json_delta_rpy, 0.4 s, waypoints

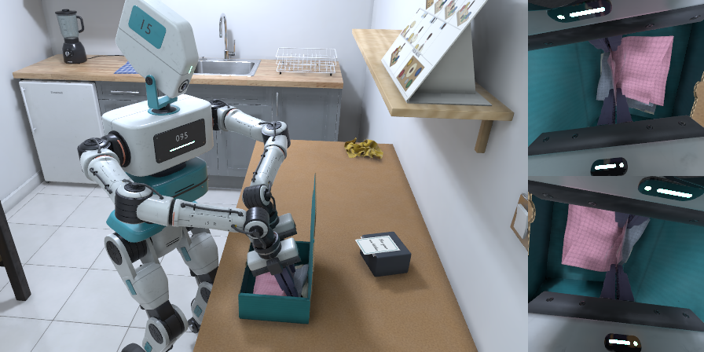R 650 -61 847, 24 28 -93, 68 64 37, 4. L 581 17 849, 29 23 -93, -68 -63 -37, 4. Base. Camera 1168 -776 1673, -58 67 -47, 75 66 0

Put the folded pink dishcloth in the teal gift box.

{"right": {"position": {"x": 5.9, "y": 3.9, "z": -1.8}, "rotation": {"roll": 2.0, "pitch": -1.1, "yaw": -1.6}, "grip": 0.15}, "left": {"position": {"x": 5.5, "y": 5.1, "z": -1.2}, "rotation": {"roll": 0.8, "pitch": -2.4, "yaw": -2.1}, "grip": 0.19}}
